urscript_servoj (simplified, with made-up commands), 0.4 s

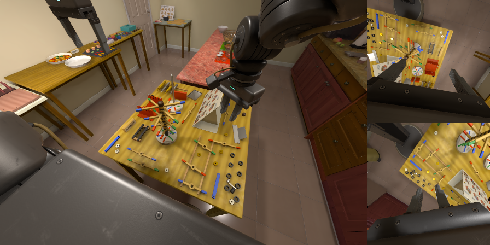R joints 144 -4 -124 105 -38 43 -122, 433 0 474, 0 0 -100, 58 82 0, 32. L joints -12 147 16 93 -80 55 113, 419 475 616, 0 0 -100, 0 100 0, 110. Torso joints 933. Base. Head 22 51. Camera 122 29 764, 59 24 -77, 38 -92 0
right: servoj([2.5167, -0.0697, -2.1714, 1.8406, -0.6634, 0.7476, -2.1260])
right: rq_move(181)
left: servoj([-0.2022, 2.5606, 0.2755, 1.6302, -1.4047, 0.9528, 1.9702])
left: rq_move(0)
set_torso([0.933])
set_base([0.000, 0.000, 0.0000])
set_head([0.3904, 0.8815])

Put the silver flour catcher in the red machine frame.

right: servoj([2.3404, -0.0420, -2.1382, 2.0059, -0.7263, 0.4777, -1.5149])
left: servoj([-0.2030, 2.5620, 0.2761, 1.6297, -1.4049, 0.9533, 1.9706])
